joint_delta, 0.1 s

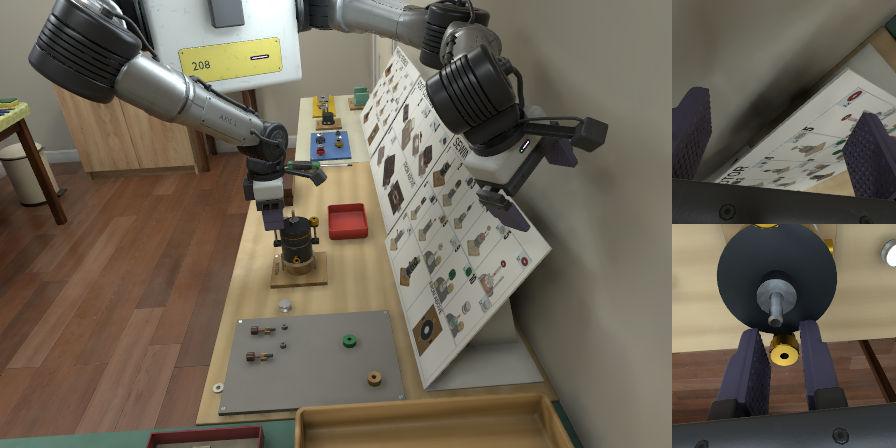R joints 95 3 -131 123 70 -53 -131, 296 -5 936, 0 0 -100, 97 -26 0, 24. L joints 83 18 -82 56 46 -107 -139, 702 254 1131, 11 60 -79, 21 -79 -57, 94. Torso joints 522. Base. Camera 1088 -167 1415, -79 30 -53, 38 92 -5

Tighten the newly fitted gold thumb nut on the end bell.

R509492492500503512432476 B500500500
